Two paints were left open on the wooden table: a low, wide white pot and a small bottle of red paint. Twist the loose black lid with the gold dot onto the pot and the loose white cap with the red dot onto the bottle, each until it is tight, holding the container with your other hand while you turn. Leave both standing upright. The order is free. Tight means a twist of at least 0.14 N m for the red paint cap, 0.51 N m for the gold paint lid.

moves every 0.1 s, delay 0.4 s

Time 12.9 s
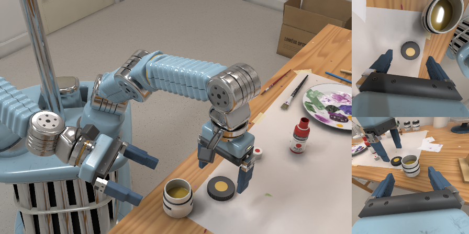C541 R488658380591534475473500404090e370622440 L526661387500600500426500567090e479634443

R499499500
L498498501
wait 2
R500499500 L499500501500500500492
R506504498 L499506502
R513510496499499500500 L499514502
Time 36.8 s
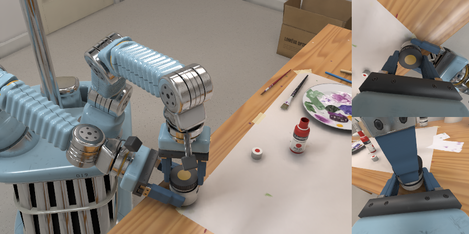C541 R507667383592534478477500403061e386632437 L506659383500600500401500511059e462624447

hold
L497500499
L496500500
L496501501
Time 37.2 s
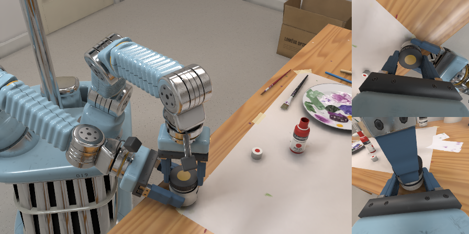C541 R507667382592534478477500403061e386632437 L505659383500600500401501511059e462624446

L496501502
hold
hold
hold
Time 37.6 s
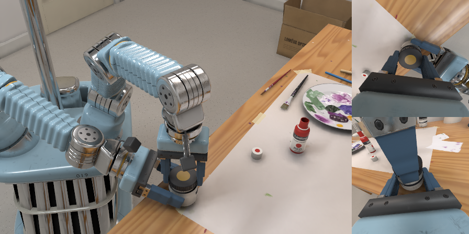C541 R507667382592533478477500403061e385632437 L505659383501600499401501510059e461624447

L497500501500509501500
L497500501500524501500
L497500501501539500500
L497500501501549500500
L497500500501555500500
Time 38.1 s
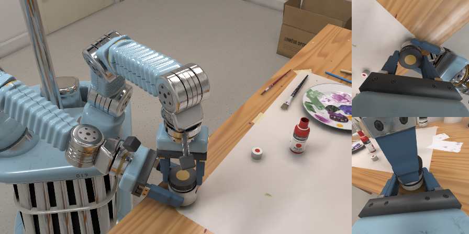C541 R507667383592534478477500403061e385632437 L505659383501600499401501511059e461623448

L497500501501557500500
L496500501500557500500
L496500501500558501500
L496499501501558500500
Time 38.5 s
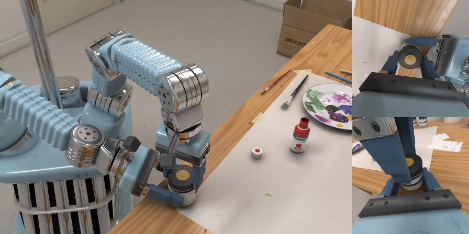C541 R507667383592534478477500403061e385632437 L505659383501600499422501563059e464622449

L497499500501558500500
L497500501501557500500
L497500501501557501500
L497500501500558501500
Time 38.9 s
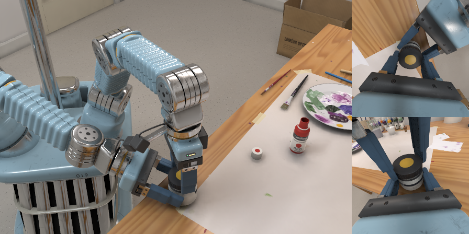C541 R507667383592534478477500403061e385632437 L505659383501600499490501599059e467622452

L497499501500558500500
L497499501500557500500
L497500501500557500500
L497500501500557500500
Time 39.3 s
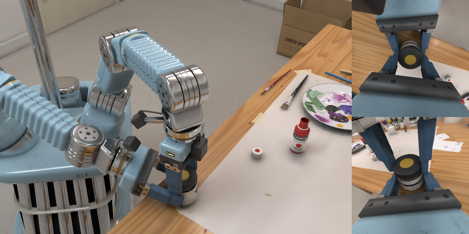C541 R507667383592534478477500403061e385632437 L505659383501600499565500576059e470622453

L497500501500558500500
L497499501501557500500
L497499501500557501500
L497499501500558501500
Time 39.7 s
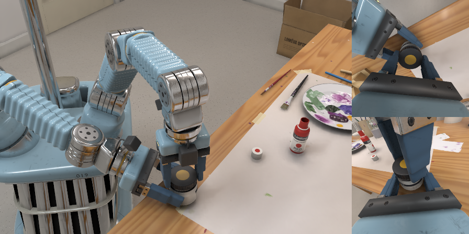C541 R507667383592534478477499403061e385632437 L505659383501600499600499507059e472622454

L497499501500553501500
L497499500500546501500
L497500500500538501500
L498499500499531501500
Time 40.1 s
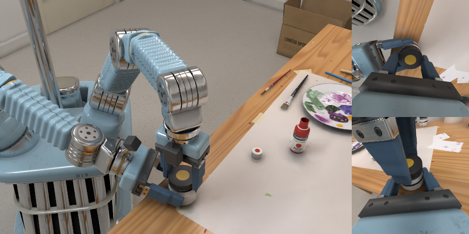C541 R507667383591534478477499403061e386632438 L505659383501600500575499434059e475622455

L498499501499527501500
L498500501499526501500
L497500501500522501500
L497499500500517501500
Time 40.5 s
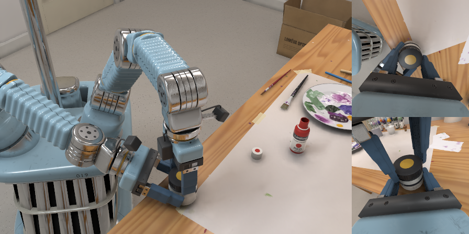C541 R507667383591534478476500403061e386632438 L505659383501600500525500403059e476623455

R499498501500500500500 L499498501500496500500
hold
L500498501499493500500
hold
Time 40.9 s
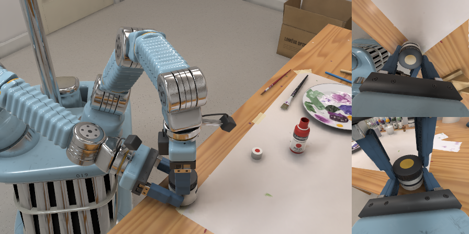C541 R507667383591534476474499403061e386631438 L505660383501600500496500400059e477623456

hold
R499498500500502500529 L499498500500497500519
hold
hold
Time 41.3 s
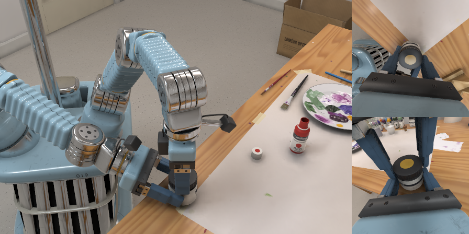C541 R507667383591534478477499403061e386632438 L505660383501600500500500400059e477622456

hold
hold
hold
R496497502 L499495501499499500500
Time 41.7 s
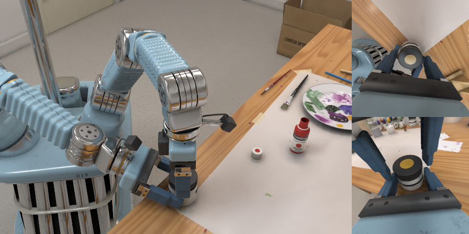C541 R507667383591535477476499403084e386631438 L505660383501600500502500400078e477623456

R489494504 L500486502499497499500
R480489506 L503479504498488498500
R472485509 L509481508496470496500
R470481516500500499500 L515487512493456494500
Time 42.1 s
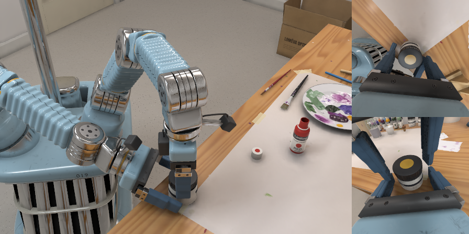C541 R506667383591535476475499403090e386631438 L505659383501600499503499400078e477623456

R472477526 L517492515491450494500
R477474535500501499500 L517494514489449495500
R481472543500501498500 L518495514487449497500
R484474541 L517496514485450498500
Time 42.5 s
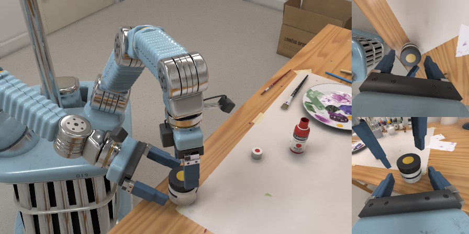C541 R497662387591534476475499403090e375624440 L508653386507600496538493408078e476620459

R487480533500500498500 L517496514484450499500
R492485524 L517496514483450499500
R495493510 L517497513482450500500
L517498514481451500500
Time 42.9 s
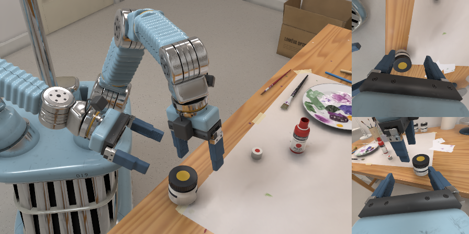C541 R488651401591532475473500404090e363616447 L516652392518597488588478458078e475615470

R499499501 L517498514480452501500
L516498514478453503500
L517497514475454504500
R499499501 L517498514474454504500
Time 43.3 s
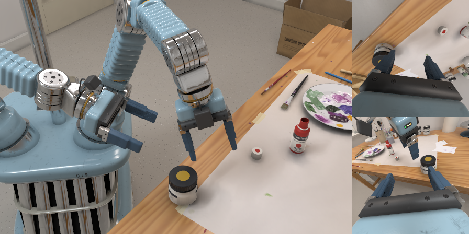C541 R486648407592531475474500404090e359614451 L523651397531593481592476531078e476612481

L517498515473455505500
L517498514472456506500
L517498514470457507500
L516498514469458508500
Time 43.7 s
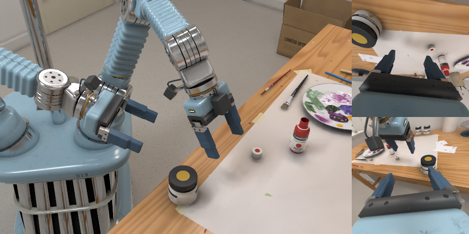C541 R486648407592531475474500404090e359614451 L530651402542587474553500585078e478611492

L516498515467459509500
L517498515466460509500
L517498514465461510500
L517498514464462511500e503504520
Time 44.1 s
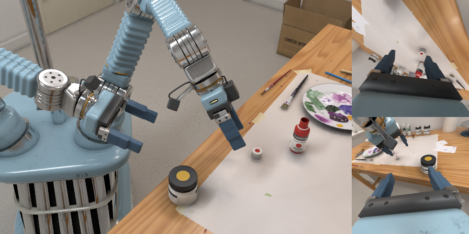C541 R486648407592531475474500404090e359614450 L538651408552580468494540591078e481612502

L516498514464465511500
L514498513467469510500
L508498509478480507500
L503498504489490504500
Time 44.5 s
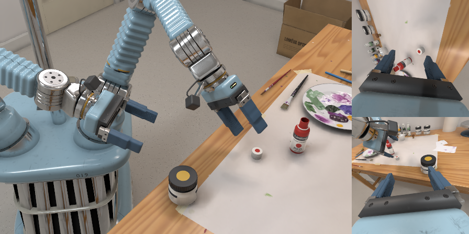C541 R486648407592531475474500404090e359614450 L545651414561570463447571546078e482613511

L502498503494495502500
L502497503494496501500
L501496504494496501500e493497501
L501496504494495502500e481491495
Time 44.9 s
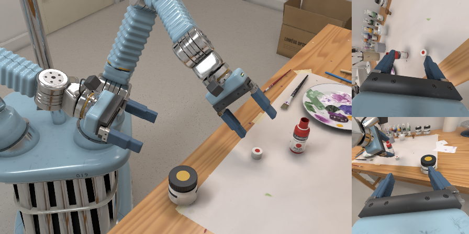C541 R486648407592531475474500404090e359614450 L549651417566564460431572503078e481614515

L501498502495495502500e474488489
L502499502495496502500e474489487
L502500502495496502500e476490487
L502499503494495502500e478492488
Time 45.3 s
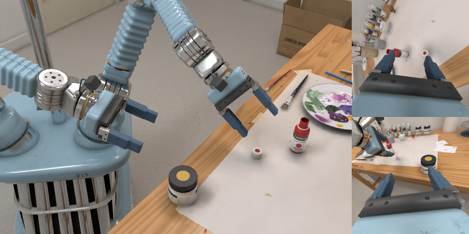C541 R486648407592531475474500404090e359614450 L550651418567562459430571492078e478612516

L502499503494495502500e481493488
L502498503494496502500e483495489
L502498503494496501500e484496489
L503498504493494502500e482496488
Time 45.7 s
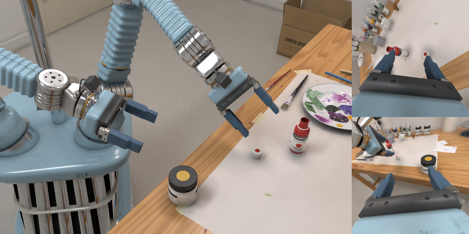C541 R486648407592531475474500404090e359614450 L551651419568561459429568482078e468608510

L505498506487490504500e477495482
L507498507481487506500e473495478
L508498508479485507500e475497477
L510498510475483509500e480499479
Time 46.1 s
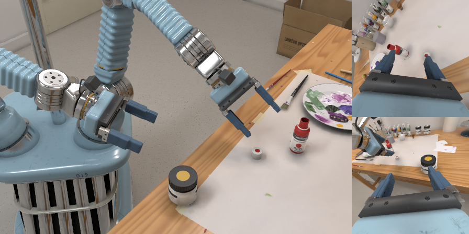C541 R486648407592531475474500404090e359614450 L552651419569559458428564472078e461606506

L513497512466479512500e485500483
L514497513463479513500e491500488
L512497512469482511500
L507498509479488507500
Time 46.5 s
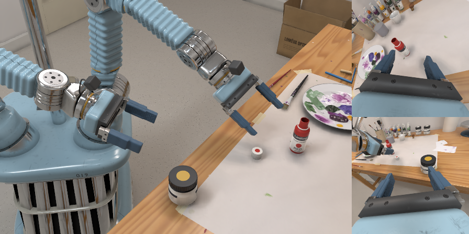C541 R486648407592531475474500404090e359614450 L556651422572553456432543441078e451605497

hold
L500498502497498501500
L499498500500500500500
hold
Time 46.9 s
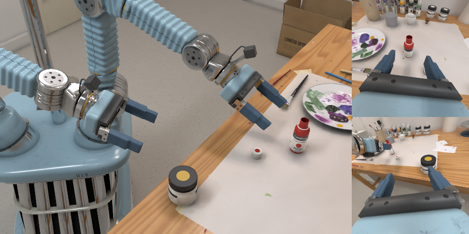C541 R486648407592531475474500404090e359614450 L561651426577544453447503415078e449605494

hold
hold
L506503497500501500487
L514509492
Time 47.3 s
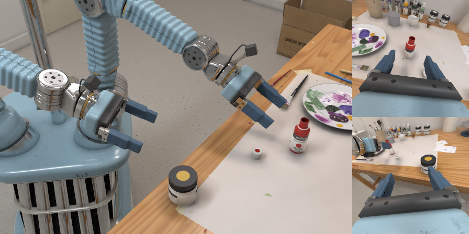C541 R486648407592531475474500404090e359614450 L561651427577544453448500414078e449605494

L522516488500501500500
L524517485500502500500
L524516485
L521512487
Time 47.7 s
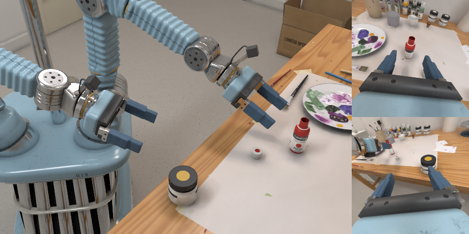C541 R486648407592531475474500404090e359614450 L564653425576544453447500415065e453605493

L516507490
L510504493
L505501497
L501499499
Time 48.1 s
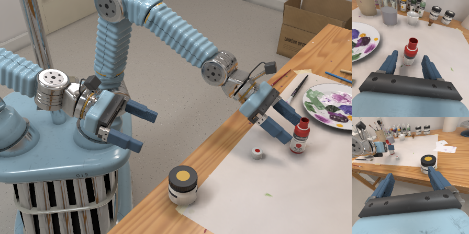C541 R486648407592531475474500404090e359614450 L574660419575544452446500416065e465607488

hold
hold
hold
R499498501500500500474 L499498501500500500460
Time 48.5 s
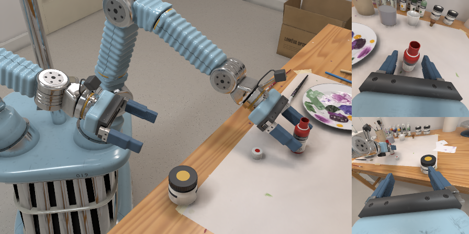C541 R486648407592531475474500404090e359614450 L577662417575544452446500416065e469609486

L499498501500500500460
L499498501500500499460
R499499500 L499497502500500499460
hold
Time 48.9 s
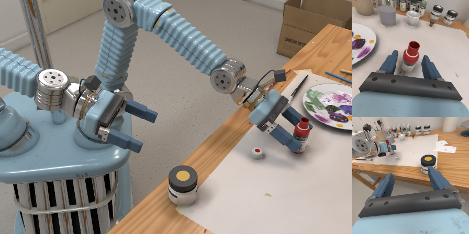C541 R486648407592531475474500404082e359614450 L577662417575544451446500416055e469609486

L499498501
L498497500
R498498500 L495490500
R498498500500499500500 L490483499500502500500
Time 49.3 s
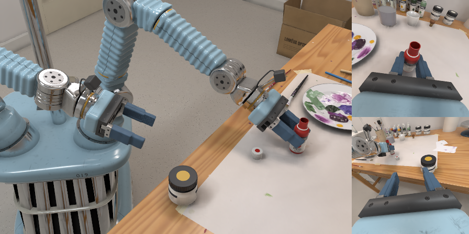C541 R486648407592531475474500404064e359614451 L577662417576544452446500416033e469609486

L477480495500504500500
R499498501500499500500 L465483492500506500500
L457486489500507500500
L456490490500508500500e475495511
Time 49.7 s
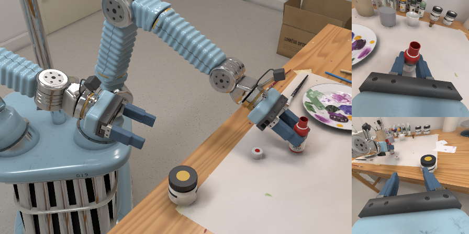C541 R486648407592531475474500403064e359613451 L575659417575544451445500416033e467608487

R499498500 L456494489500508500500
L455497489500508500500
L454500489500508500500
L455503490500507500500
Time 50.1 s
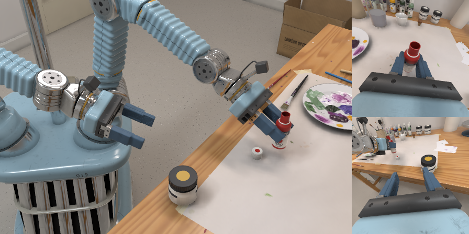C541 R486648407592531476475500403064e359613451 L560654412570544444438500422033e457606492

L456507489500507500500
L458509489500507500500
L465512492500507500500
L475513495500505500500
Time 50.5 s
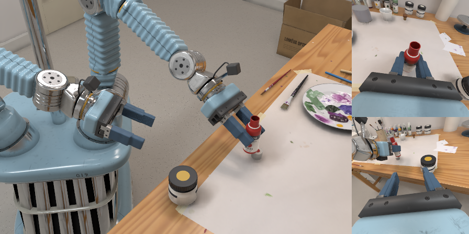C541 R486648407592531476475500403064e359613451 L542654408564544437430500429033e448605497

L487511497
L494508499
hold
hold
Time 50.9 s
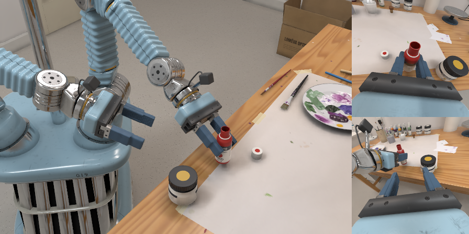C541 R486648407592531476475500403064e359613451 L528660404558543431424500435033e446605502

hold
L500499501500500500530
hold
hold
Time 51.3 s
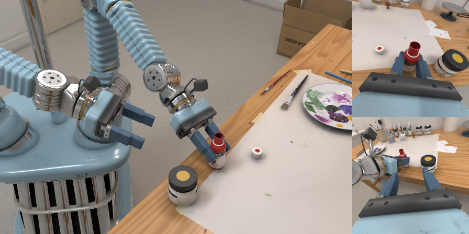C541 R486648407592531476475500403064e359613451 L526662403558543431423500436033e448605502

hold
hold
hold
L496495504
L492491509
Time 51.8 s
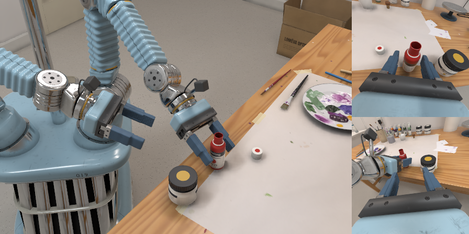C541 R486648407592531476475500403064e359613451 L527662403558544431423500436063e448605502

L488483515502502501500
L486475518506504502500
R506500502 L490468515512507504500e469503497
R519503502 L497465508517509506500e486501484
R535506503 L507469503521510508500
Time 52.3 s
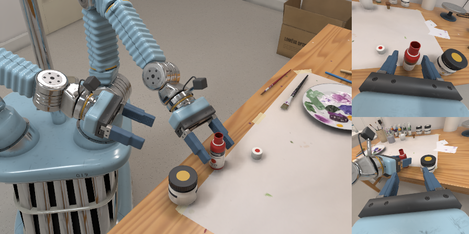C541 R486648407592531476475500403064e359613451 L525660405558544431423500436063e443605505

R547508504 L514474502522512508500
R547507505 L522483502522512508500
R540506505 L529490502522512509500
R525502503 L530497503520511508500
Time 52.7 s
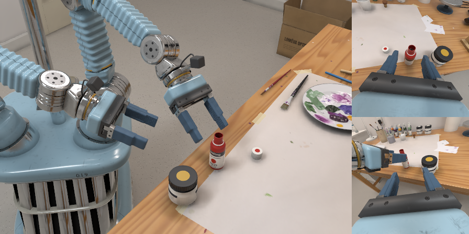C541 R491649407592531476475500403064e367615451 L522648410547559435417506445063e437606501

R511500501 L527501503517510507500
L521502503515509505500
L522504504515508505500e596539505
L525512504516509506500
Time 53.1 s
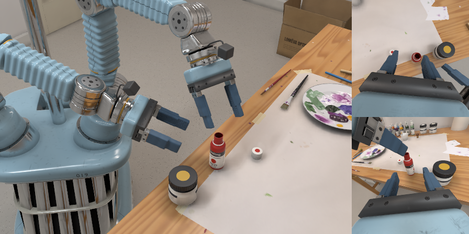C541 R509653409592531476475500403064e383620454 L531642410529582451408509462063e460606493

L520526499520510507500
L514534499522511508500
R498498501 L507533499520511507500
L504528499516510505500e509522460
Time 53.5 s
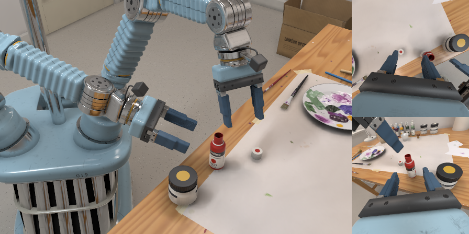C541 R510653409592531476475500403064e383620454 L541644413516593467403508476063e495619493

L501517500511507503500e501512472
L500506500506503501500
hold
hold
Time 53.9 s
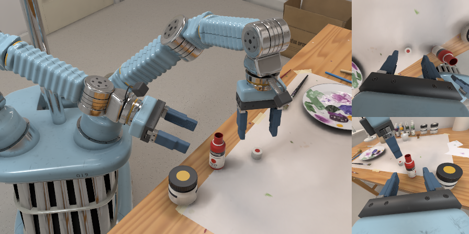C541 R510653409592531476475500403064e383620454 L548658412502600493400501492063e506633476

hold
R507503499 L500506502499500499488
R515508497 L501514504e501493513
R522514495 L501519504e500494514
